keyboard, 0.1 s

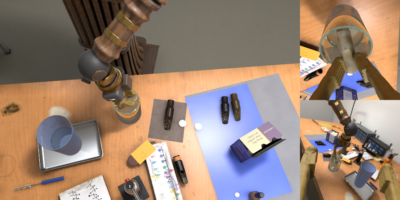R -412 517 489, 83 11 -54, -54 -5 -84, 100. L -70 757 303, 31 95 -1, 3 0 100, 15. Camera 1774, -1 93 36, 100 1 0

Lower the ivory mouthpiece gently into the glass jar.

L> f7 x5
